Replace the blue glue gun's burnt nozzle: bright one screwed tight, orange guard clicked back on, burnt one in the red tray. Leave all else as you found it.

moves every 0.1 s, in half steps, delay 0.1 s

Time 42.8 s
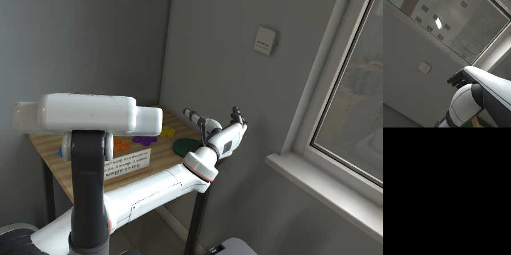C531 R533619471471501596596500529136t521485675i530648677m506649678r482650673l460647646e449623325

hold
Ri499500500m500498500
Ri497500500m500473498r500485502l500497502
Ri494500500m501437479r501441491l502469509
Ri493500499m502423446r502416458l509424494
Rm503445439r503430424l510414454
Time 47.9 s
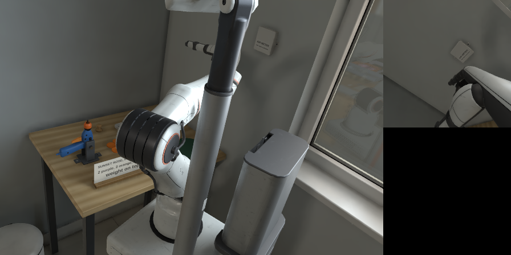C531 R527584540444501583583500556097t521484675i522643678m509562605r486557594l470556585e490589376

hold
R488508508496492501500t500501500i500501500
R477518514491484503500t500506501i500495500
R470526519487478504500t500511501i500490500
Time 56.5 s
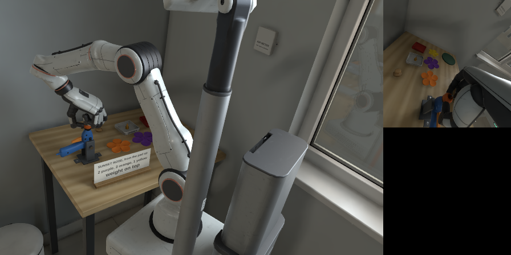C531 R422681520499600500596501528009t524544654i525587656m509561601r486557590l470556581e474581455

Rr500501496l501501497
Rm500500496r500501496l500501497
Ri505475486m500500496r500501496l500501497
R502494500
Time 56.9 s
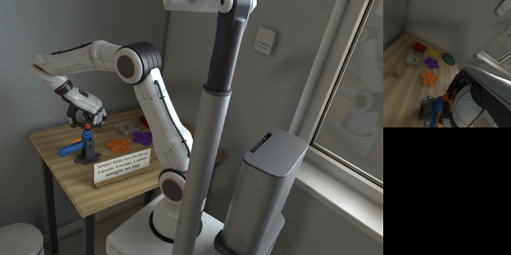C531 R422681520500600500596501528009t524544654i525587656m509561596r486558586l470558577e474581455

R502490500m500501496r500501496l500501497
R502486502
R502484500
R502484500m500502498r499502498l500500499
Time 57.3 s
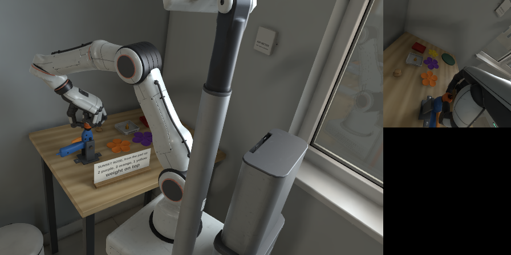C531 R422680520500600500596500528009t524544654i527587657m509562591r486559581l469559574e474581455

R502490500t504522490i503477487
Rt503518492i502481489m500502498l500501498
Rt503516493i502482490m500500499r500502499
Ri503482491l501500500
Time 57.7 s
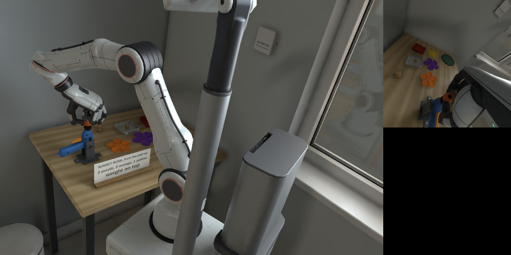C531 R422678520499600500596501528010t525545654i525587656m509564589r485560579l468559572e475580454

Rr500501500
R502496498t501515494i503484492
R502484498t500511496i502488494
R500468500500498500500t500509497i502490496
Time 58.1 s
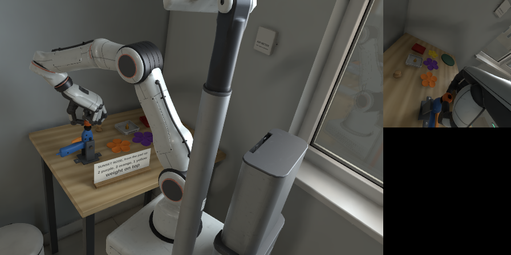C531 R422678520499600500596501528010t526544654i525587656m509564588r486562579l469560572e475580454

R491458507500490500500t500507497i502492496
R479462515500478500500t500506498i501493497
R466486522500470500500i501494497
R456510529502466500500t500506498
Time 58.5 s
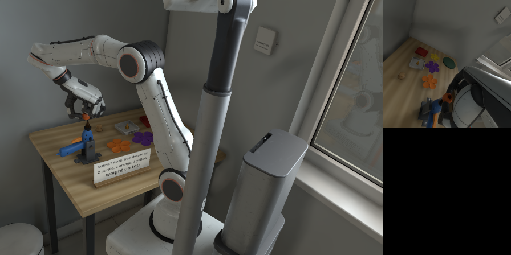C531 R420670522499600500593501536011t525543654i525587656m509564588r486562579l469559572e476579453

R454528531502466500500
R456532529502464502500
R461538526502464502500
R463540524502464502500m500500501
